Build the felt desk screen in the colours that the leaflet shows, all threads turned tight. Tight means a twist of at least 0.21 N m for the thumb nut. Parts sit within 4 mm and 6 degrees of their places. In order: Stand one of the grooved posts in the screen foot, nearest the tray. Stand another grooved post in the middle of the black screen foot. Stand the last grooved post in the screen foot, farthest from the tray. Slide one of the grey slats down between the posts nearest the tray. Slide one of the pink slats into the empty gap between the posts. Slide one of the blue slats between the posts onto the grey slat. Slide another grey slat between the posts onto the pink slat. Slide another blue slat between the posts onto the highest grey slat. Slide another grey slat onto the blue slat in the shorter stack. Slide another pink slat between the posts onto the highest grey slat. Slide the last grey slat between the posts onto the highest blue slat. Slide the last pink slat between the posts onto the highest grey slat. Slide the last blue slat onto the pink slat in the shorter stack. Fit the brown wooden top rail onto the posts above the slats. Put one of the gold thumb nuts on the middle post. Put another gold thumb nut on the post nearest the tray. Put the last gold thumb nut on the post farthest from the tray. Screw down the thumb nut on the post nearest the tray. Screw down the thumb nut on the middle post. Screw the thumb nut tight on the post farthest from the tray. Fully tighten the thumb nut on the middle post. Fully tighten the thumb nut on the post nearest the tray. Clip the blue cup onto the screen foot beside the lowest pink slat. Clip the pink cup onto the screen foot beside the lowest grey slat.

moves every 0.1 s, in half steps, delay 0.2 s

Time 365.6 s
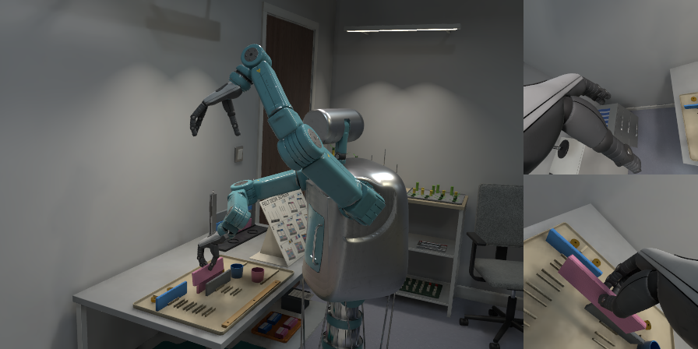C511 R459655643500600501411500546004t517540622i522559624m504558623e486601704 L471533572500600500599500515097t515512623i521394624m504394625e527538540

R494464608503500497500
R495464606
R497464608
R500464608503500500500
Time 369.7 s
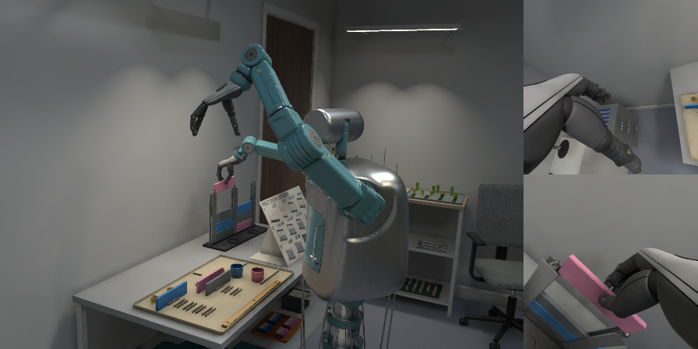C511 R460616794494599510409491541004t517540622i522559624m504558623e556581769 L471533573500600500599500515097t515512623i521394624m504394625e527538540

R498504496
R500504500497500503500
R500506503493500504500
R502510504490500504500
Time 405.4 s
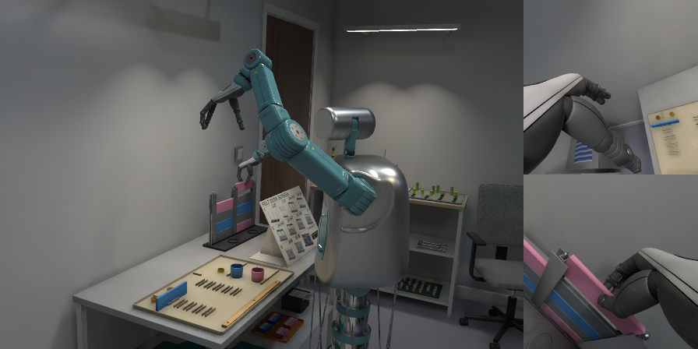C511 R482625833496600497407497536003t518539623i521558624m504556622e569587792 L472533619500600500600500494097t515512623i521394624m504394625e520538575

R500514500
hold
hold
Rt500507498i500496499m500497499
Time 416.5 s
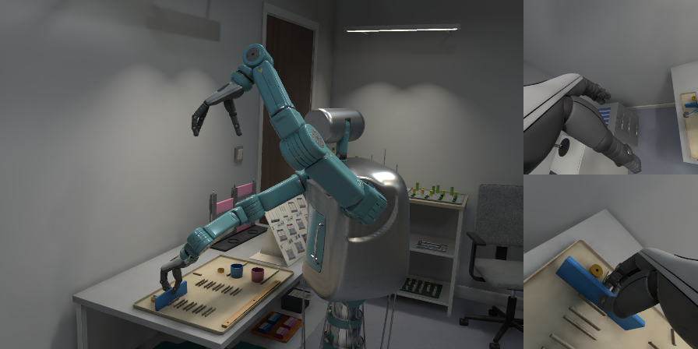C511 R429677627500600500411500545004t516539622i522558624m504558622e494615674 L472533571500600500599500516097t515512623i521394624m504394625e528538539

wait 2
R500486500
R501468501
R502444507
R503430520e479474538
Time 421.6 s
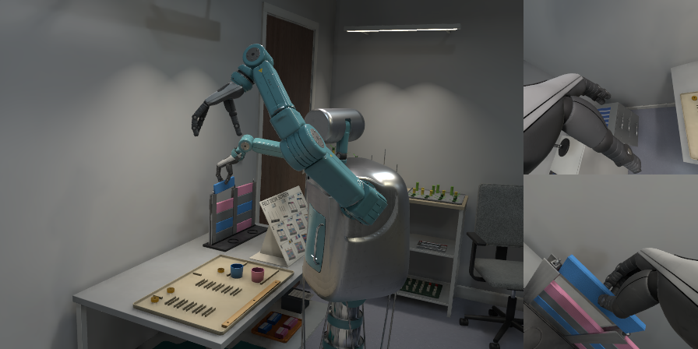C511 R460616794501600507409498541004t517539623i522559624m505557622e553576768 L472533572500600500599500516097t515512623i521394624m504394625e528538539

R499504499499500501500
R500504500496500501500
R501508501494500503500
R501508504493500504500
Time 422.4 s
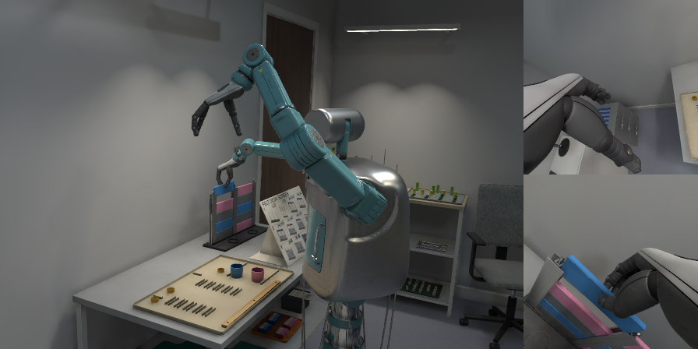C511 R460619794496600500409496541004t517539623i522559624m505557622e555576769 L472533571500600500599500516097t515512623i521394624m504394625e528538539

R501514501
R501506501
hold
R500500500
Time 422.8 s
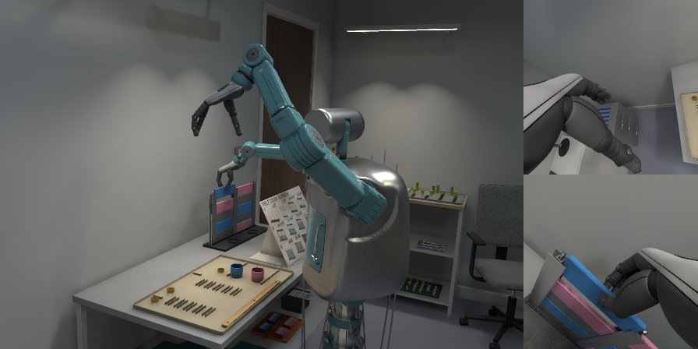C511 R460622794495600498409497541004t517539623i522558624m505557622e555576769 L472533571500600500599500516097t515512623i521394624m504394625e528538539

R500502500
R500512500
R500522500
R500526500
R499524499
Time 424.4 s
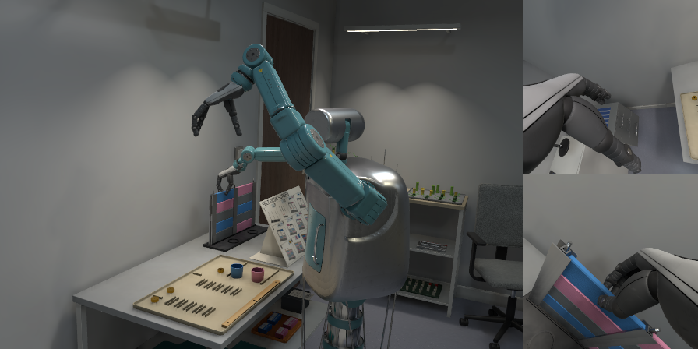C511 R460628794495600498409497541007t517537623i522560624m505559622e555576769 L472533571500600500599500516097t515512623i521394624m504394625e528538539

Rt500492500i500507500m500507501
Rt499490501i499508501m500508502
Rt499491501i499506501m500507502
Rt499494501m500504502
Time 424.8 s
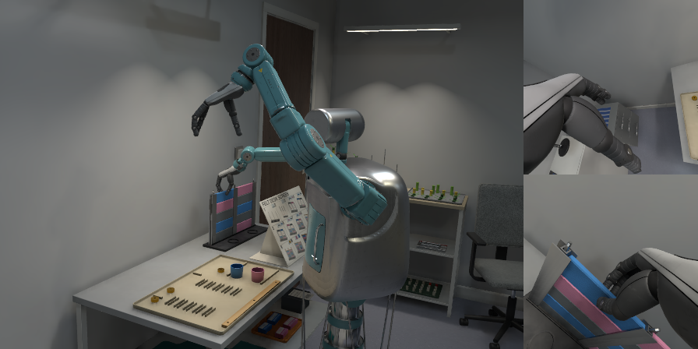C511 R460628794495600498409497541019t517531623i522566624m505564623e555576769 L472533571500600500599500516097t515512623i521394624m504394625e528538539

Rt499497501i500501501
R500490500m499502501
R500474500t499499500
R500452500
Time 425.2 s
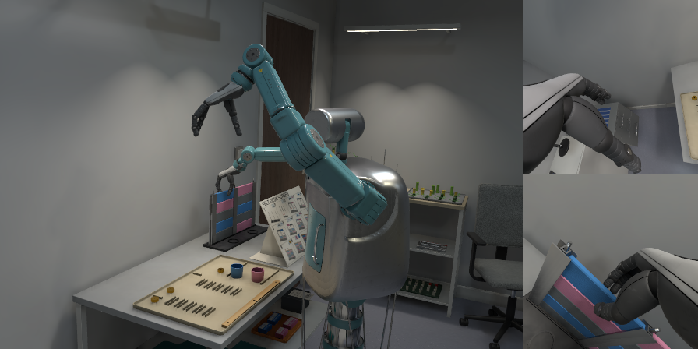C511 R460627794496600498409497541028t516525625i521569625m505568625e555576769 L472533571500600500599500516097t515512623i521394624m504394625e528538539

R500436500
R500426500
R499428499
R500446500
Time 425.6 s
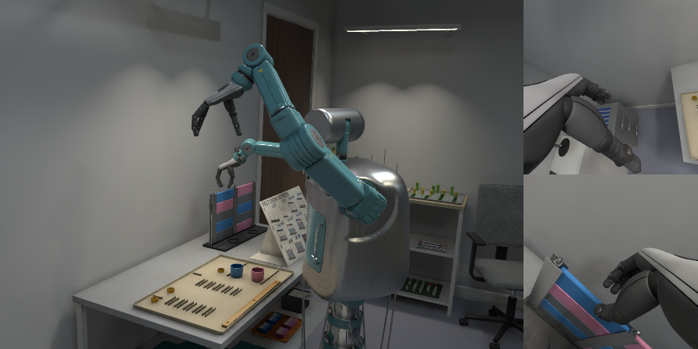C511 R460612794495600498409496541029t515525624i521569626m504569625e555575769 L472533571500600500599500516097t515512623i521394624m504394625e528538539

R500464500
R500482500
hold
hold
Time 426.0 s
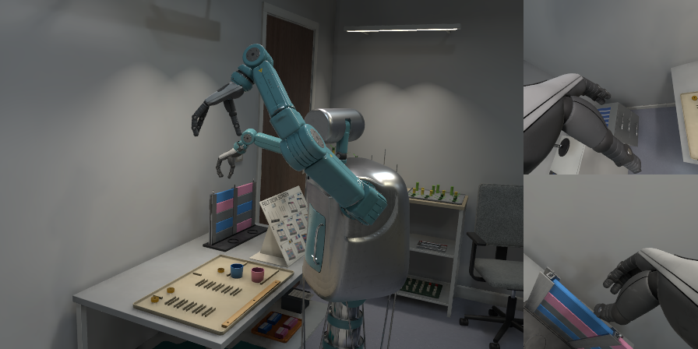C511 R460606794495600498409497541029t515525624i521569626m504569625e553576768 L472533571500600500599500516097t515512623i521394624m504394625e528538539

hold
hold
hold
R500502500
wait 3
B496499500
B487495500
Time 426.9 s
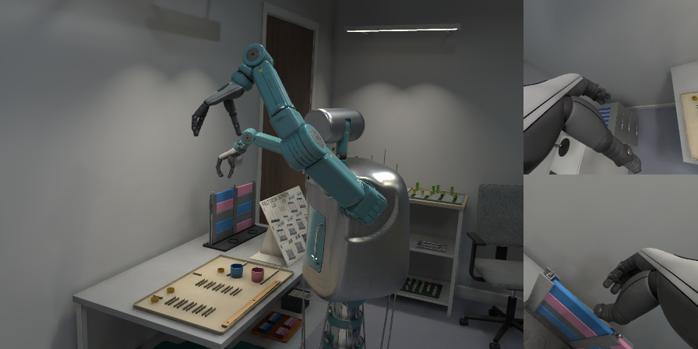C511 R460606794496600498409497541029t515525624i521569626m504569625e553576768 L472533571500600500599500516097t515512623i521394624m504394625e528538539

B473491500
B460486500
B451483500
B447482499
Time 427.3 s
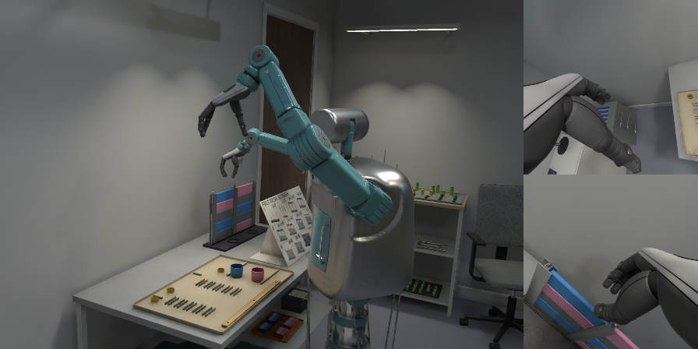C511 R473606801496600499409497541029t515525624i521569626m504569625e563576774 L484533578501600500599499516097t515512623i521394624m504394625e538538544

B446482499
B450483500
B457485500
B468489500
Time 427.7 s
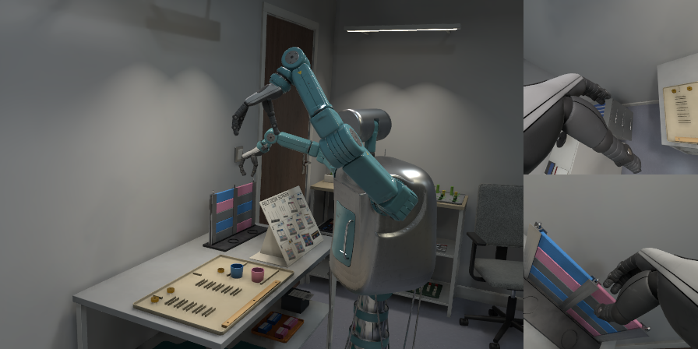C511 R495606813495600498409496541029t515525624i521569626m504569625e585576785 L506533590500600500599500516097t515512623i521394624m504394625e560538556

B482494500
hold
R493500496
hold
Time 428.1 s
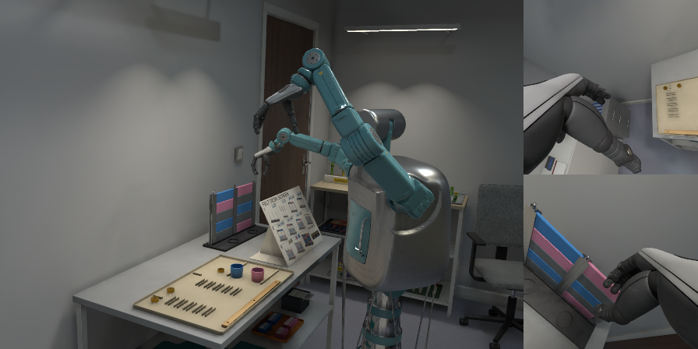C511 R502606816495600498409496541029t515525624i521569626m504569625e594576790 L513533594500600500599500516097t515512623i521394624m504394625e569538561

hold
hold
hold
hold
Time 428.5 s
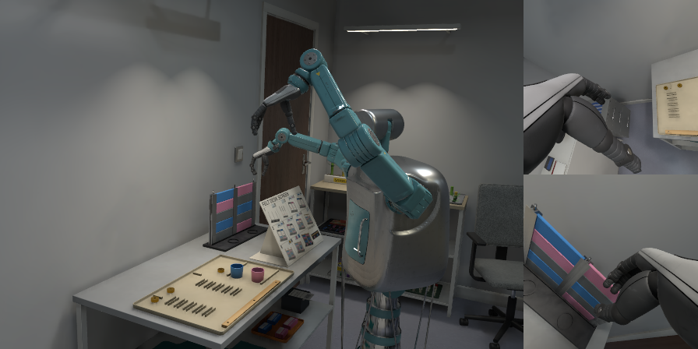C511 R501606816495600498409496541029t515525624i521569626m504569625e593576790 L512533593500600500599500516097t515512623i521394624m504394625e568538561

hold
hold
hold
Rt500497501i499504501m500498499
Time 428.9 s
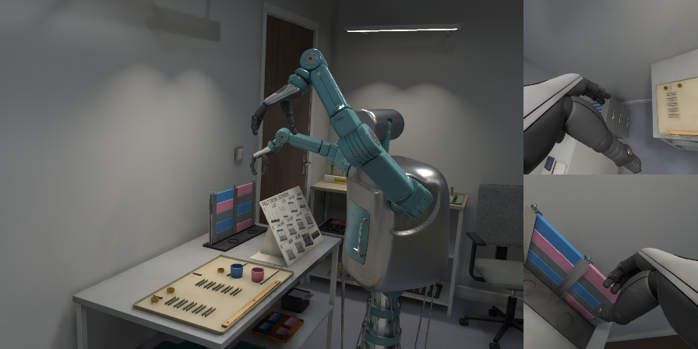C511 R501606816495600498409497541029t515525624i521569626m504569625e593576790 L512533593500600500599500516097t515512623i521394624m504394625e568538561

Rt500488502i498515502m501486490
Rt500475501i496527501m502476472
Rt500469498i495527498m502477461
Rt500474497i496522496m502488461
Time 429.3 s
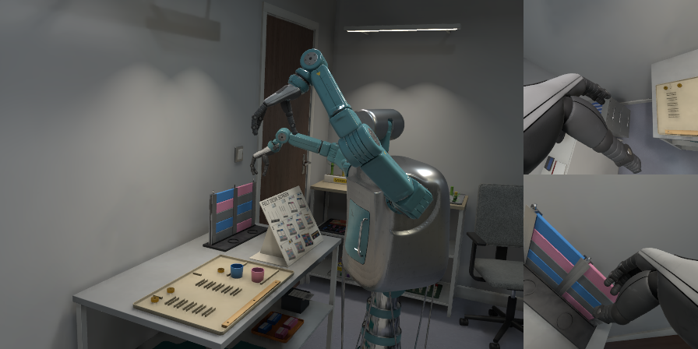C511 R501606816495600498409497541046t515509626i519589628m505550607e593576790 L512533593500600500599500516097t515512623i521394624m504394625e569538561

Rm501499478
Rm500500489
Rm500500496
hold
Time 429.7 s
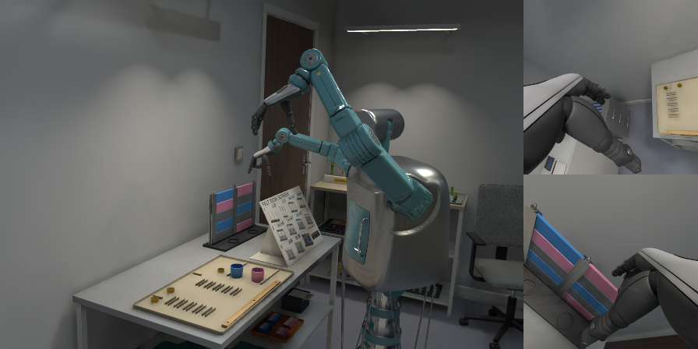C511 R501606816495600498409497541071t515488623i516605624m506544577e593576790 L512533593500600500599500516097t515512623i521394624m504394625e569538561

Rt500501500i499498500
R497504489t500507501i499493501
R494508472t500512501i500489501
R489514448t500515501i500485501
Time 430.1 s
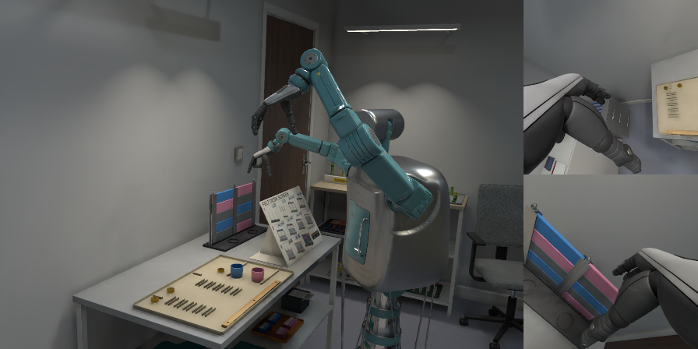C511 R501606815495600498409497541068t515490623i515602624m506544575e593576790 L512533593500600500599500516097t515512623i521394624m504394625e569538561

R483520425t500513500i500486500
R479526407t500512500i500487500
R479530396500502497500t500514500i500488500
R479530390t500514500i500487500
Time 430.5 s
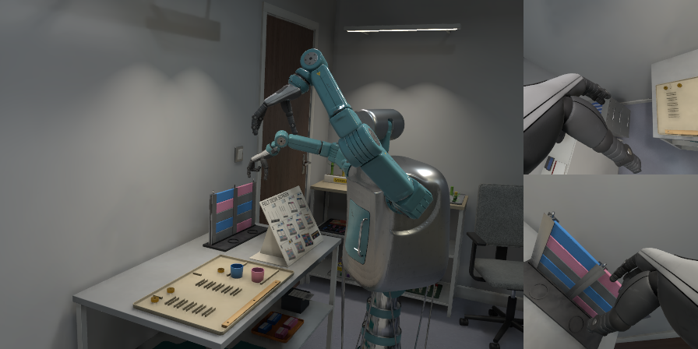C511 R497611798496600499409497541040t515508624i515583625m506544575e594575790 L512533593500600500599500516097t515512623i521394624m504394625e569538561

R479530390t500512500i500490500
R479532390i500495500
R480532391t500501500i500497500
R480532391t500502500
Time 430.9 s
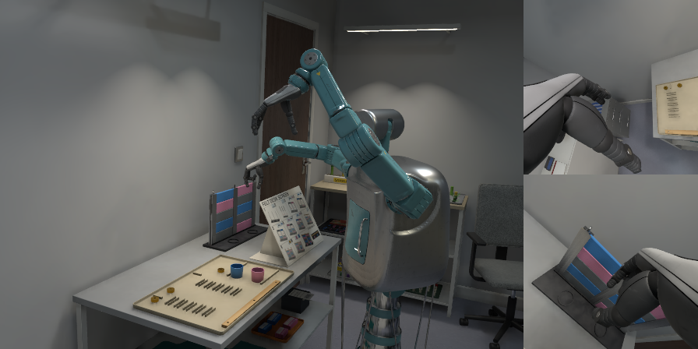C511 R492618774496600499409497542022t515521624i515573625m506544574e586578789 L512533593500600500599500516097t515512623i521394624m504394625e569538561

R481532393t501503499i501494499m500500499
R483534391501502499500t500501500i500499500m500500499
R484536390m499500500
R484536390m500500501e423536462
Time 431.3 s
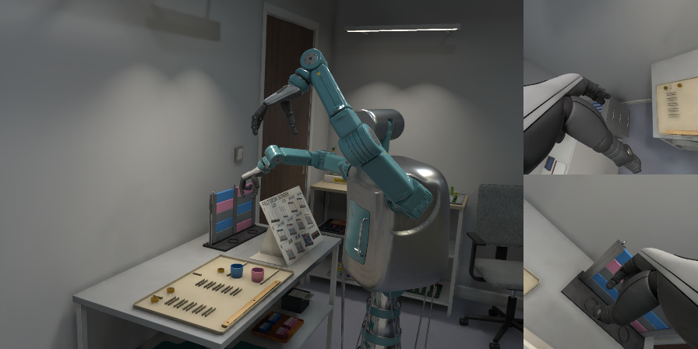C511 R489624754497600499410497543018t515523624i516569625m506543574e573586786 L512533593500600500599500516097t515512623i521394624m504394625e569538561

R484534393499500499500
R484532393i500501500
R486536391
R489536391501500499500
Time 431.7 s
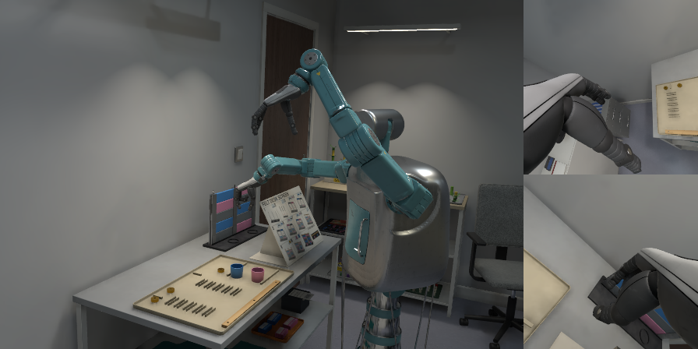C511 R485632728497600499410498543020t515522624i515571625m506543575e557594776 L512533593500600500599500516097t515512623i521394624m504394625e569538561

R491536391
R494538391
R498540393e448530419
R501540392500502500500e455526417
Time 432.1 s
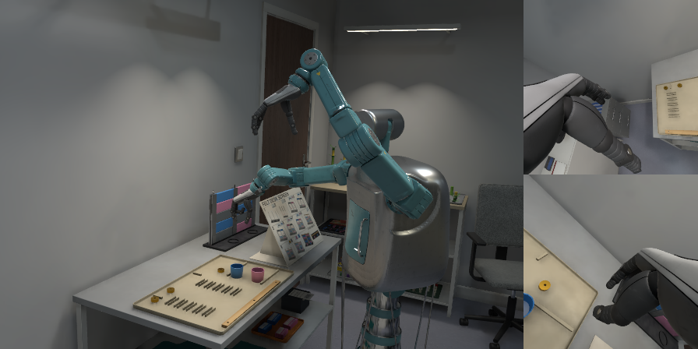C511 R484640704498600500410499543021t515522624i515571625m506543575e543603760 L512533593500600500599500516097t515512623i521394624m504394625e569538561

R504540392e462528413
R510544395e469530411
R513546395
R517544397500500497500
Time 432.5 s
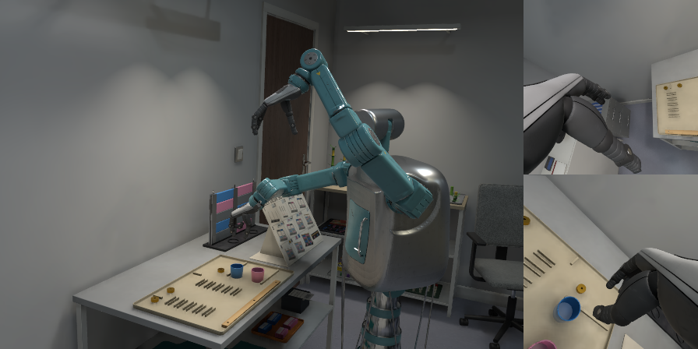C511 R485649682498600500410499544021t515522624i515571625m506543575e534609742 L512533593500600500599500516097t515512623i521394624m504394625e569538561

R520544396
R523546396
R524548398e501520407
R525546399e507516407
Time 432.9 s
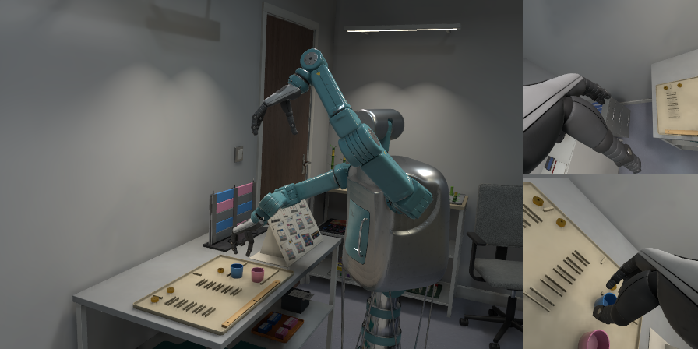C511 R489659659500600500410500544021t515522624i515571625m506543575e532615721 L512533593500600500599500516097t515512623i521394624m504394625e569538561

R525546399e514514405
R524546406500500500500
R520544419e521506418
R513538446e512496445
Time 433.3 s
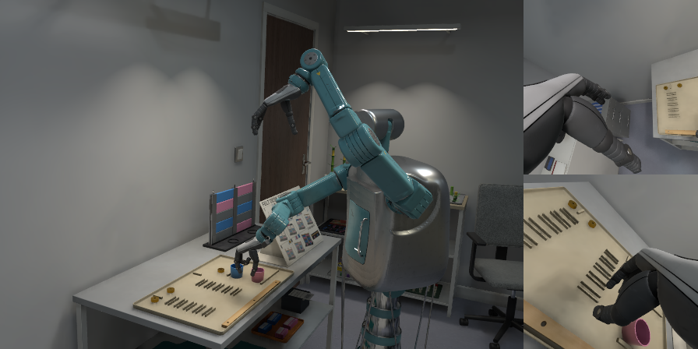C511 R494668641500600500410500544021t515522624i515571625m506543575e534618701 L512533593500600500599500516097t515512623i521394624m504394625e569538561

R505534474e504490473
R500522494e500494492
R500508500e499498499
hold
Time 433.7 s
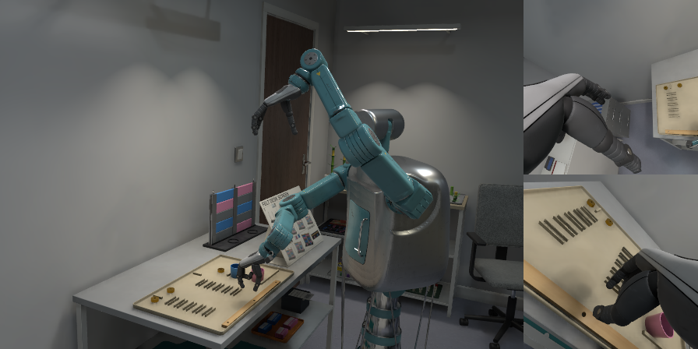C511 R496675634500600501410500544021t515522624i515571625m506543575e536617693 L512533593500600500599500516097t515512623i521394624m504394625e569538561

R500500500
hold
R500510500500502500500
R500522500
R499528499
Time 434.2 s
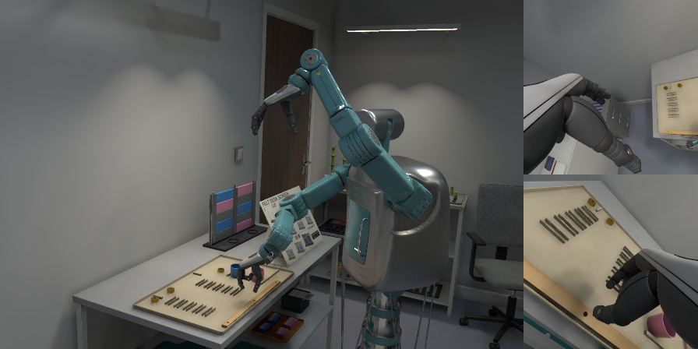C511 R496675633500600500410500544021t515522624i515571625m506543575e536617692 L512533593500600500599500516097t515512623i521394624m504394625e569538561

R499528499
R500524500
R500518500
R500510500
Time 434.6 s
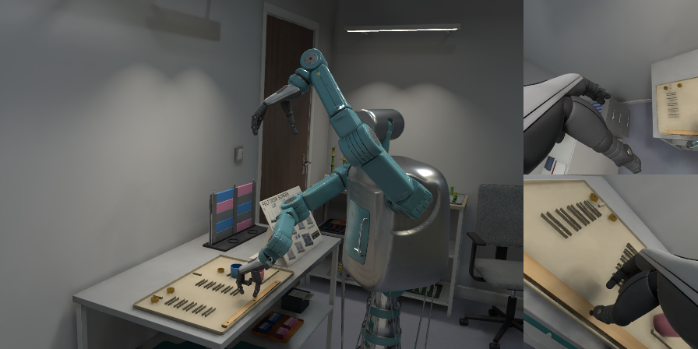C511 R495681633500600500411500545021t515522624i515571625m506543575e538620691 L512533593500600500599500516097t515512623i521394624m504394625e569538561

R500506500
Rt501500500
hold
hold
R497504503
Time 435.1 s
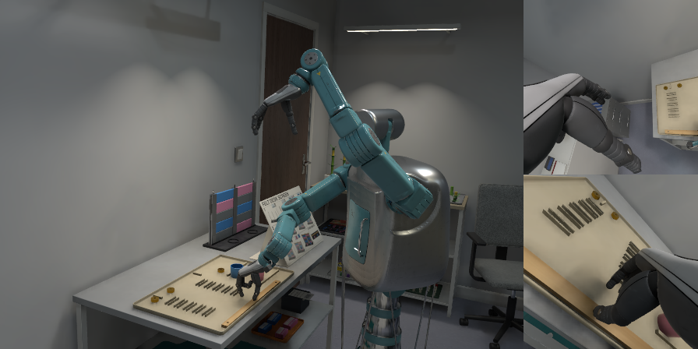C511 R495682633500600500411500545020t514522624i515571625m506543575e538620691 L512533593500600500599500516097t515512623i521394624m504394625e569538561

R493504504
R487504507
R485502510t501502500
R483502512
R482502510
